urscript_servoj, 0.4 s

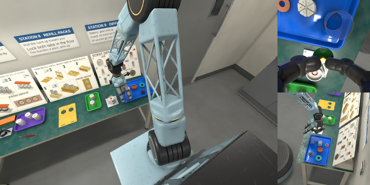R joints 15 29 19 122 165 -33 10, 595 12 114, -2 1 -100, -100 -9 2, 5, tips 0 -17 158, 30 114 166, 0 12 161, -30 106 171. Torso joints 500. Camera 6 167 845, 54 -30 -79, -49 -87 0
servoj([0.2585, 0.4978, 0.3278, 2.1255, 2.8773, -0.5774, 0.1662])
rq_move(246)
set_thumb([0.000, -0.017, 0.158])
set_index([0.030, 0.114, 0.166])
set_middle([0.000, 0.012, 0.161])
set_ring([-0.030, 0.106, 0.171])
set_torso([0.500])

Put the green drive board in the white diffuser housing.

servoj([0.1748, 0.5132, 0.2944, 2.1167, 2.8887, -0.5548, 0.8222])
rq_move(255)
set_thumb([0.000, -0.013, 0.156])
set_index([0.030, 0.115, 0.166])
set_middle([0.000, 0.006, 0.158])
